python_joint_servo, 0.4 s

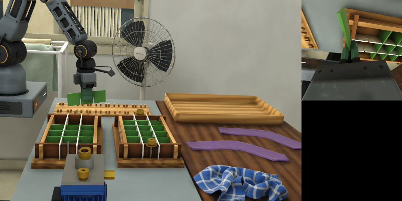R joints 19 15 128 3 35 -44, 395 -110 145, 4 2 -100, 38 -93 0, 3. Torso joints 502. Base. Camera 534 -1605 563, 8 96 -27, 100 -6 7
arm.servo_j([0.336, 0.257, 2.241, 0.058, 0.610, -0.770])
arm.gripper.move(0.003)
torso.move(0.502)
base.move(0.000, 0.000, 0.000)

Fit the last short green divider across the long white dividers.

arm.servo_j([0.541, 0.256, 2.271, 0.065, 0.578, -0.710])
arm.gripper.move(0.000)
